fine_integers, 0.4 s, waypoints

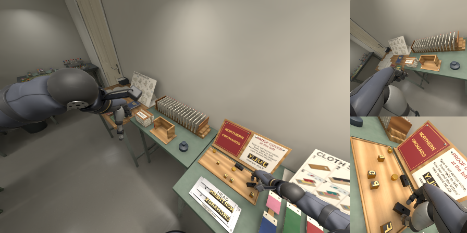R 348 -475 907, 0 0 -100, 98 -18 0, 15, tips 15 26 124, 16 68 125, 6 44 74, -10 41 66, -21 39 60. L 457 144 1320, 0 0 -100, -100 0 0, 96, tips 15 12 123, 21 -106 124, 4 -106 125, -13 -107 122, -28 -104 102. Base. Camera 134 -8 1616, 76 -7 -65, -10 -100 0
34815,-47504,90747,24133,20094,-11,1465,1502,2619,12410,1555,6807,12542,608,4360,7395,-999,4076,6582,-2129,3885,5981,45748,14361,131972,22215,-22211,-5,9600,1510,1200,12309,2107,-10567,12423,399,-10622,12529,-1252,-10688,12155,-2813,-10439,10221,0,0,0

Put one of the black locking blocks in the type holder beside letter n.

35034,-47559,88542,24122,20109,-14,1468,1507,2758,12411,1549,6590,12539,599,4379,7384,-1002,4085,6546,-2100,3889,5989,45793,14383,131969,22214,-22209,-4,9600,1510,1200,12309,2107,-10567,12423,399,-10622,12529,-1252,-10688,12155,-2813,-10439,10221,0,-4,0
